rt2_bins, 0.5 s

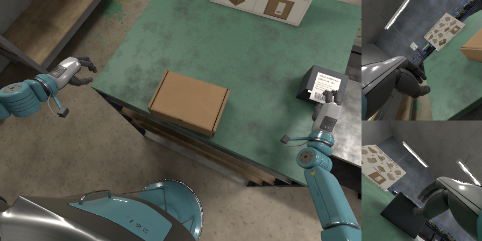R 655 -428 82, 84 -7 -54, 53 -5 84, 26, tips 15 26 125, 21 67 125, 4 67 126. L 457 329 168, 42 0 -91, -90 9 -42, 18, tips 15 -30 124, 21 -63 125, 4 -63 125. Base. Camera 243 -131 707, 28 19 -94, 36 -93 -8

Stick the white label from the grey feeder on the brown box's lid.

0 128 127 128 128 128 128 186 128 128 128 128 128 128 128 128 128 128 128 128 128 128 128 208 128 128 128 128 128 128 128 128 128 128 128 128
